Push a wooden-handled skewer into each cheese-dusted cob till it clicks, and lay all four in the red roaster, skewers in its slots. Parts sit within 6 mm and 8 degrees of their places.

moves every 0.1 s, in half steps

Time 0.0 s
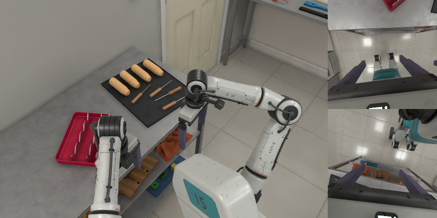C547 R526727421500600500443500418128e597681410 L467714366500600500557500582128e469673296

hold
R500496500 L500496500
R500486500e500486500 L500486500e500486500
R500472500e500470500 L500472500e500470500
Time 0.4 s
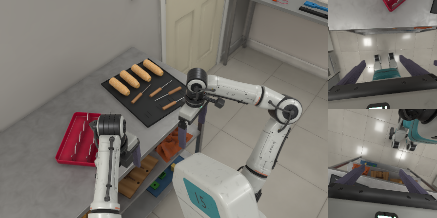C547 R526724421500600500443500418128e597680410 L467712367500600500557500582128e469672296

R500460500e500460500 L500460500e500460500
R500450500e498456498 L500450500e503460504
R500450500e498456498 L500450500e503460504
R500458500e500460500 L500458500e500460500
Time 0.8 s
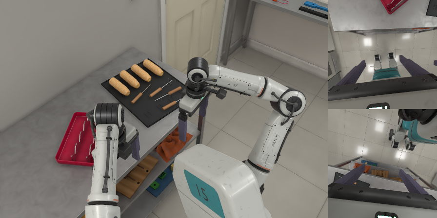C547 R526715421500600500443500418128e596671410 L467702366500600500557500582128e470663297

R500462500e500460500 L500462500e498460498
R500460500e500460500 L500460500e500460500
R500460500e500460500 L500460500e500460500
R500462500e500460500 L500462500e500460500
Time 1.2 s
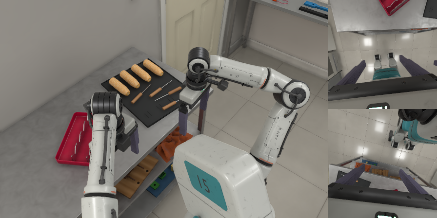C547 R526705421500600500443500418128e596662410 L467693366500600500557500582128e470654297

R500462500e500460500 L500462500e500460500
R500462500e500460500 L500462500e500460500
R500460500e500460500 L500460500e500460500
R500466500e502462502 L500466500e498460498
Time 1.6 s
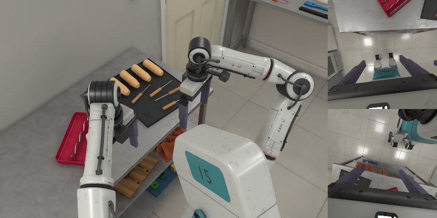C547 R526696421500600500443500418128e596653410 L467684366500600500557500582128e470645297

R500478500e503468504 L500478500e495464495
R500492500
hold
hold
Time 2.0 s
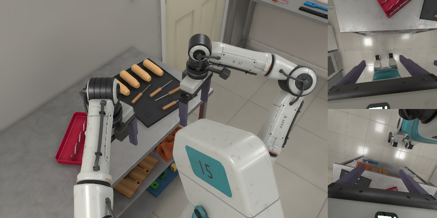C547 R526695421500600500443500418128e597649410 L467682366500600500557500582128e469641296

hold
L500498500
hold
B500500495
B500500487
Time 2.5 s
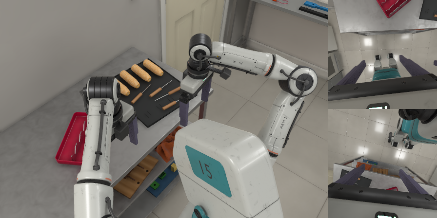C547 R527694422500600500442500419128e597649410 L468682367500600500558500581128e469641296

B500500478
B500500469
R502500500 L502500502 B500500461
B500500454
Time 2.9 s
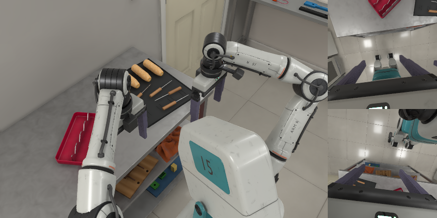C547 R538694423500600500434500425128e606649404 L474682375500600500566500575128e468641303

B500500447
B500500441
R502500500 B500500435
B500500430
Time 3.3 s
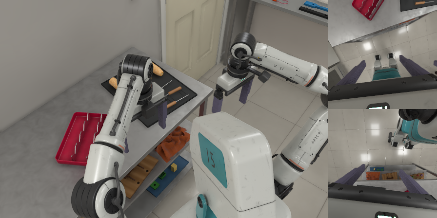C547 R559694422499600500421500439128e622649392 L487682387500600500579500561128e467641317

B500500426
B500500423
B500500421
B500500420
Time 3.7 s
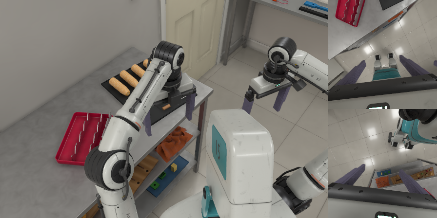C547 R585694415499600500409500460128e638649371 L506682398500600500591500540128e471641335

B500500420
B500500420
B500500422
B500500425
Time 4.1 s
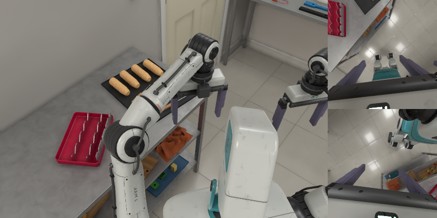C547 R608694401500600501401500483128e650649346 L528682404500600500599500517128e478641352

B500500428
B500500432
B500500438
B500500444
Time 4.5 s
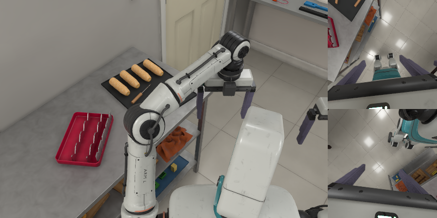C547 R625694386500600501400500503128e654649323 L547682406500600500600500497128e488641365

B500500450
B500500457
B500500465
R500500502 B500500473
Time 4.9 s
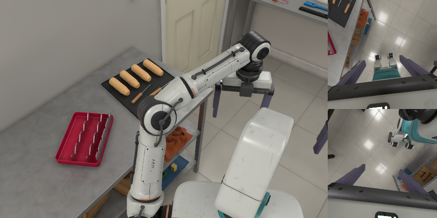C547 R634694376500600501401500516128e655649308 L559682404500600500599500484128e496641372

B500500482
R498498502 L498500500 B500500491
B503500498
R498500500 B512500500
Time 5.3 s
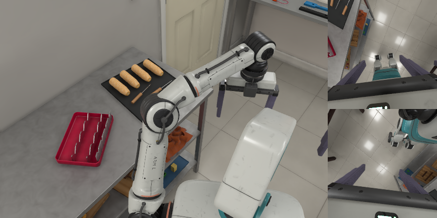C547 R635694374500600501402500518128e654649305 L561682404500600500598500482128e497641374

B526500500
B539500500
L501502508 B549500500
B556500500
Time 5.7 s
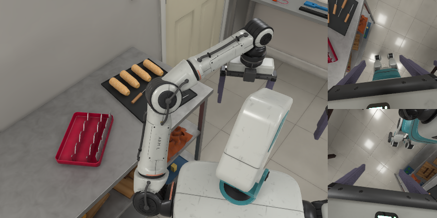C547 R638694392500600501402500518128e657649320 L564682423500600500598500482128e500641389

B560500500
B561500500
B558500500
B552500500
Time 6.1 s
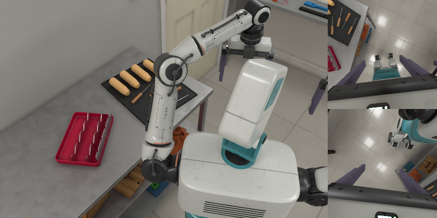C547 R643694419500600500402500518128e662649346 L569682449500600500598500482128e505641415

B543500500
B533500500
B520500500
B508500501
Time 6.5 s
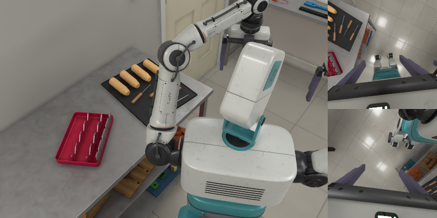C547 R646695432500600500402500518128e665649361 L571682462500600500598500482128e508641430

B503500508
B506500520
B513500534
R499502508 B519501546
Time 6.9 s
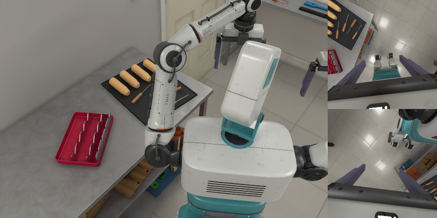C547 R641694441500600501401500511128e666649371 L565682466500600500599500490128e505641430

L497502505 B524501556
B527501564
B529502570
R498500502 B530502573
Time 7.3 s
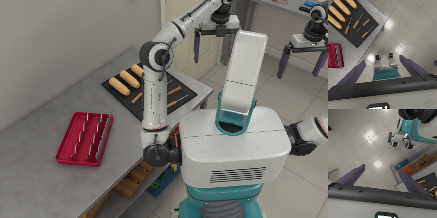C547 R626694470500600500400500490128e664649404 L546682478500600500600500510128e495641431

L498500500 B530502573
B529502571
B527502567
B524502561
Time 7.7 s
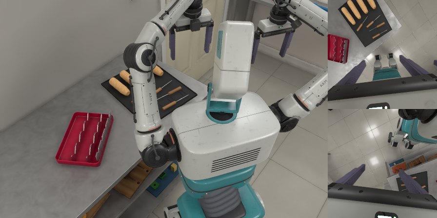C547 R603694496500600500405500469128e655649440 L524682487500600500595500531128e483641430

B520501552
R502500498 B516501540
R504500497 B511500528
B506500515
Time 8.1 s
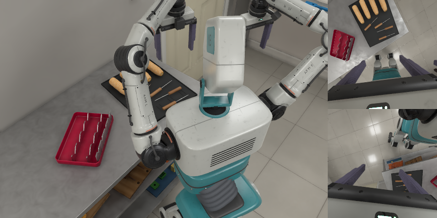C547 R590694507500600500409500459128e646649460 L511682489500600500591500541128e477641427

R504500497 L504500499
hold
hold
hold
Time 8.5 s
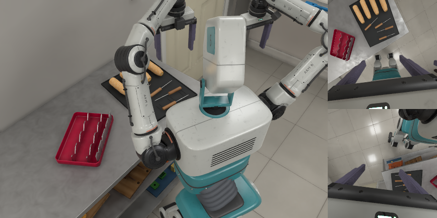C547 R590694506500600500409500459128e645649461 L512682489500600500591500541128e477641427

hold
hold
R500500502500504502500
R503500508501510506500
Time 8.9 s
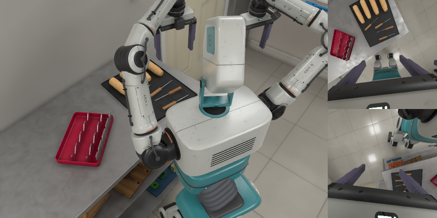C547 R590694507499600501408499461128e646649461 L511682489500600500591500541128e477641427

R505500515502516512500
R506500521503524516500
R507500525501530518500
R508500531502536522500
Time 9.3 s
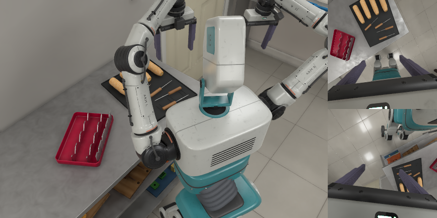C547 R591694512486599503403487480128e650653460 L511682489500600500591500541128e477641428

R511502537501544528500e539538501
R512502543498548533500e543548504
R512504547494552536500e541552505
R511506553491556538500e540556505
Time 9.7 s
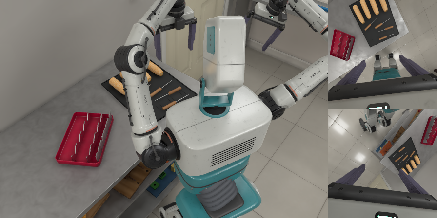C547 R594695522464593510409462517128e659662461 L512682489500600500591500541128e477641427

R510508557487560543500e538562507
R509510563482562546500e537568512
R508514568476562547500e533574516
R505522572468562550500e529582523
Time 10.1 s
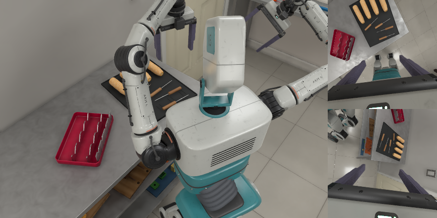C547 R596698536439577519446442561128e667677463 L512682489500600500591500541128e477641428

R500530577462562551500e521586529
R494540582458560550500e512588534
R485554584452556549500e503594542
R470568585447552546500e493594552
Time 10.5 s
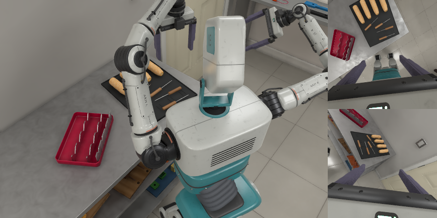C547 R593708554423558526501460592128e670698471 L512682489500600500591500541128e477641427

R452582584444548540500e478588559
R433594579441542533500e465582565
R411600571441536525500e452568570
R389600561446530516500e440554572
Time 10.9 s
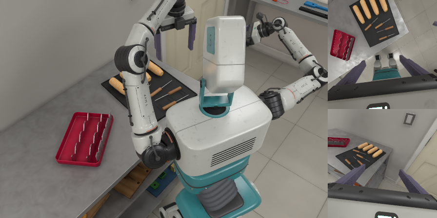C547 R576729571418551525533507594128e662716486 L512682489500600500591500541128e477641427

R374600545450526507500e429546572
R366592532457522500500e421536569
R361582521466520494500e418518565
R364572512474518488500e415506560
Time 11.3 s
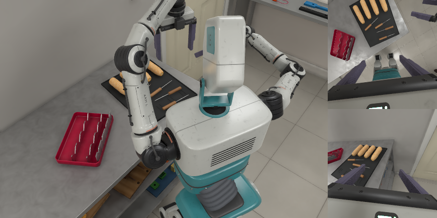C547 R545748577422560521547534581128e644724502 L511682489500600500591500541128e477641427

R371562505481516483500e411492557
R378550501489514482500e410480551
R386536500496514480500e410472543
R398526500503514481500e417468533
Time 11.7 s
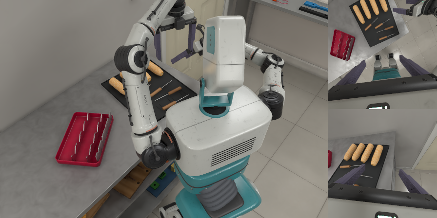C547 R518758577434571523560532573128e623720513 L511682489500600500591500541128e477641427

R411516502507512482500e417466527
R421506504511512484500e424458520
R430496506514512485500e429458513
R438490507516510489500e435458510
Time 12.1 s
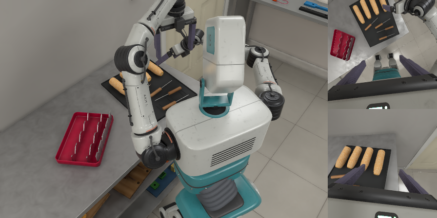C547 R501759578445576535569518570128e606712518 L511682489500600500591500541128e477641428

R446486508517508491500e442464504
R457482510517508493500e449468501
R463480509517506495500e461464497
R469480508515504495500e465470496
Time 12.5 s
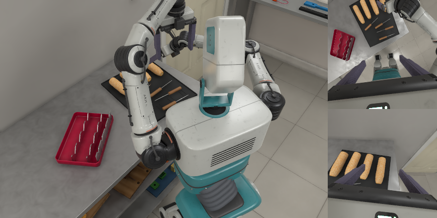C547 R492755580451573547573505568128e594704518 L511682489500600500591500541128e477641428

R477482506512504498500e473478497
R483484505510504498500
R491492504
R494494501502500500500
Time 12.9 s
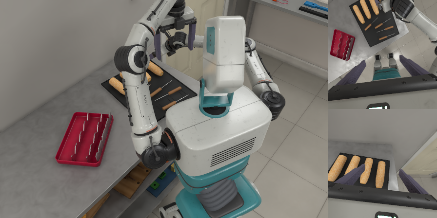C547 R488752581453571552575500566128e590700517 L511682489500600500591500541128e477641428

hold
R500500500
hold
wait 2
R500512500500500500460 L495510505500504500460e487506508
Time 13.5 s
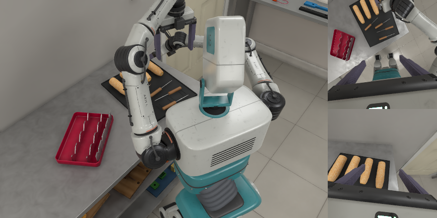C547 R488752581453571553575500567128e589700517 L511682489500600500591500541128e477641428

R500528500500500500460 L488524510500508500460e472514515
R500548500502500500460 L475548521500514500460
R500558500 L465568533500522500460
R500546500 L454590541500530500460
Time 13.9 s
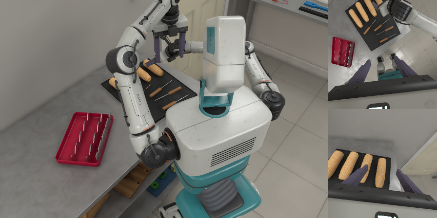C547 R488763581453570553575500567096e589704517 L505694495500600500596500528088e469645431

R500526500498502500460 L448604548500534500460e448540528
R500510500500500500473 L442610551500536500460e452544529
L442610549500536500469e457550532
L444610551500536500500e461556533
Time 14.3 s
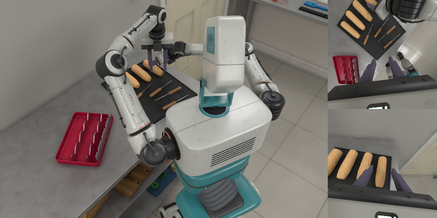C547 R488765581453570553575500567061e589706517 L493719505500600499600500501048e459655439

L444612551502536500500e466558535
L442612551502536500500e469562534
L442610549502538500500e476564535
L444610551502538502500e484566535
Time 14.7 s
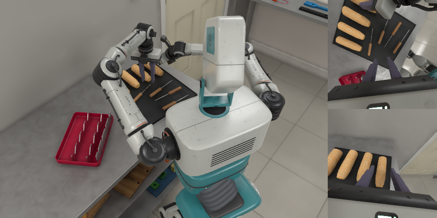C547 R488765581453570553575500567061e589706517 L480744517501600499596499473036e452669446

L444610551502536502500e488572535
L448604548500534500500e496572533
L453592543500530500500e503566530
L464572535502524502500
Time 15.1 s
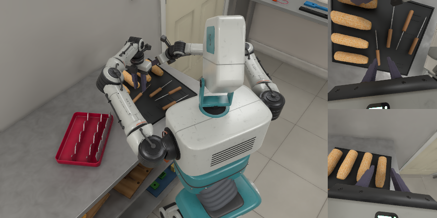C547 R488765581453570553575500567061e589706517 L469766526501600499587499450036e451685454

L474550525502516502500
L486524515502508502500
L495508507502504500500
hold
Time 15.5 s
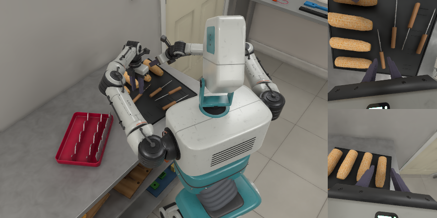C547 R488765581453570553575500567061e589706517 L466771529500600500583499445036e452691456

hold
hold
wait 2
R496512503 L500508498
R493526505 L500520498
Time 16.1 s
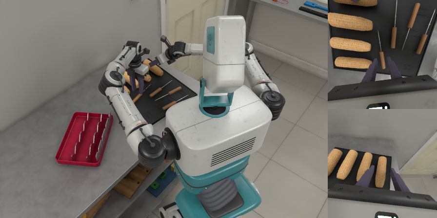C547 R488765581453570553575500567061e589707517 L466771529500600500583500445036e452691456

R488546510 L498536498
R484556515498500500500 L498546498500500502500
R488552514 L500540500
R492534510 L500526500
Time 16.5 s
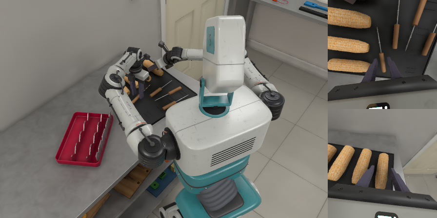C547 R485776584453571552575500567061e583713516 L466780529500600500583500445036e451696457

R497516505 L500514500
R498506502502502500475 L500506500500500500464
hold
R500500500500500500500
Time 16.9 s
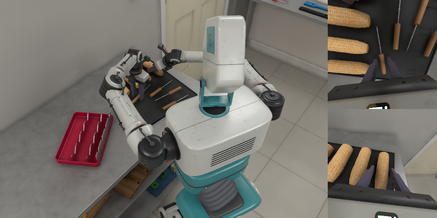C547 R485779584453571553575500566061e582715516 L466782529500600500583500445036e451697457

hold
hold
R500500500
R500498500 L500498500
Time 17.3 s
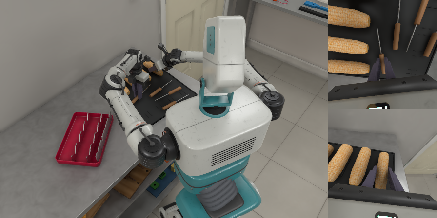C547 R485779584453571553575500566040e582715516 L466782529500600500583500445015e451697457

R500488500 L500488500e504488501
R500474500 L500472498
R500450500 L499444492500504500500
R502432498e509460504 L497422482500510500500
